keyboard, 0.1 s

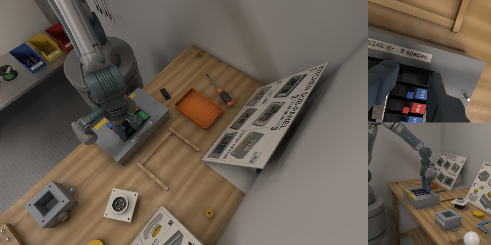R -213 622 271, -9 99 -11, -63 -14 -77, 41. Base. Camera 713, 0 89 45, 100 1 0

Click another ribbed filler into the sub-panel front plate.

> d1 r16 w3 q1
